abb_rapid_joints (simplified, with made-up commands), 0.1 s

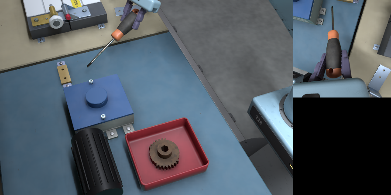R joints 31 37 -33 93 39 80 40, 487 -380 102, 52 25 -81, 45 -89 1, 36. Torso joints 440. Camera 695 354 698, -22 -58 -78, -94 35 0
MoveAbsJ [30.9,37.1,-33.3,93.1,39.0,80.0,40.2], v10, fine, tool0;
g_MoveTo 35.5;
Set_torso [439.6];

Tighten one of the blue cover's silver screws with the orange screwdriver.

MoveAbsJ [32.1,41.2,-31.3,77.6,22.8,91.0,38.8], v800, fine, tool0;
g_MoveTo 22.6;
